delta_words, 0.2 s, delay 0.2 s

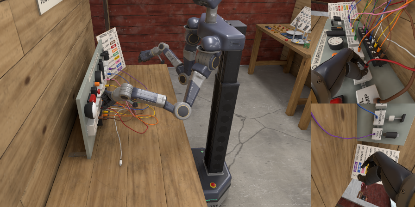R -111 762 1900, -36 64 67, -88 0 -48, 13, tips 15 27 125, 15 66 125, 6 44 74, -10 41 66, -21 40 59. L -299 756 1199, -71 70 -8, 11 0 -99, 1, tips 17 -35 124, 16 -58 125, 7 -45 63, -10 -43 56, -22 -41 51. Base. Camera 1733, 0 52 85, 100 0 0

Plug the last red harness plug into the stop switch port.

R left 1 close 1t500500499i500499500m500500500r500500500l500500499 L right 0 tipaway 0 close 1t499493498i501508498m500500501r500500500l500500500 B500500500
